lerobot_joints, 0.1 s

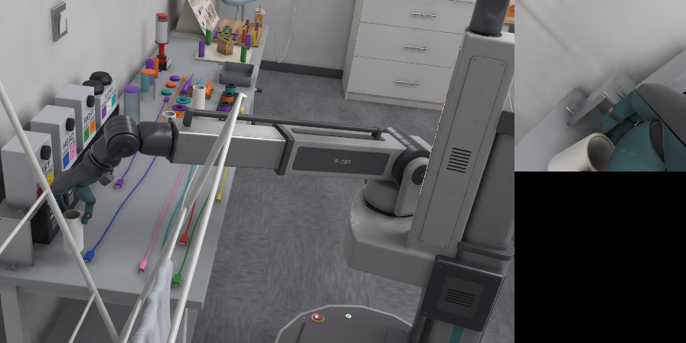R joints -38 99 232 -13 -64 21, 704 483 125, 0 -1 -100, 95 32 0, 36, tips 15 18 122, 21 69 123, 4 69 123, -12 64 120, -28 66 108. Torso joints 494. Base. Camera 61 1417 874, 22 -85 -48, -95 -30 10
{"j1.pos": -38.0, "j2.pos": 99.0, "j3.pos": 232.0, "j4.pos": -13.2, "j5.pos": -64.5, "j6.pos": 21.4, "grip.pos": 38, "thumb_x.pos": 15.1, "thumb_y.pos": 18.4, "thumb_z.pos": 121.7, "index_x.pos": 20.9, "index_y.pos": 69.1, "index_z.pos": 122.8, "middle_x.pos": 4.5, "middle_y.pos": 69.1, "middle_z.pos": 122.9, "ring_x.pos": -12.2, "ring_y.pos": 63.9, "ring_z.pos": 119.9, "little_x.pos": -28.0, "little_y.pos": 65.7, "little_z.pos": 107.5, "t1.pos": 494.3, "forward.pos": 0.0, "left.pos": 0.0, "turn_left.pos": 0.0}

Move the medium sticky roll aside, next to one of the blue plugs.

{"j1.pos": -40.1, "j2.pos": 98.0, "j3.pos": 251.6, "j4.pos": -14.4, "j5.pos": -63.7, "j6.pos": 23.6, "grip.pos": 23, "thumb_x.pos": 15.1, "thumb_y.pos": 29.9, "thumb_z.pos": 119.0, "index_x.pos": 20.5, "index_y.pos": 63.8, "index_z.pos": 122.0, "middle_x.pos": 4.7, "middle_y.pos": 63.4, "middle_z.pos": 121.1, "ring_x.pos": -12.2, "ring_y.pos": 63.9, "ring_z.pos": 119.9, "little_x.pos": -27.8, "little_y.pos": 66.6, "little_z.pos": 108.2, "t1.pos": 494.3, "forward.pos": -0.1, "left.pos": -0.1, "turn_left.pos": 0.0}
